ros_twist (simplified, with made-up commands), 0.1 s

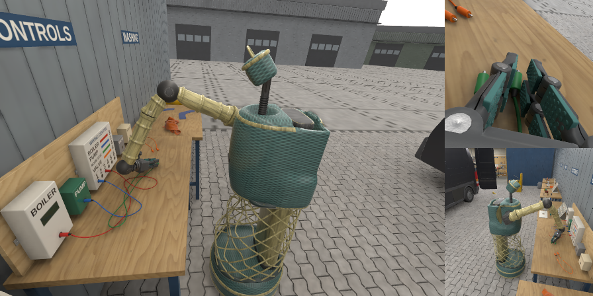R 667 -177 30, -47 -80 -36, -86 51 0, 16. Base. Camera 321 960 753, -7 -88 -47, -100 5 6

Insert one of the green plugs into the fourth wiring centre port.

twist: {linear: {x: 0.000, y: 0.000, z: 0.000}, angular: {x: 0.00, y: 0.00, z: 0.00}}
gripper: {position: 0.000}
cmd_vel: {linear: {x: 0.000, y: 0.000}, angular: {z: 0.00}}
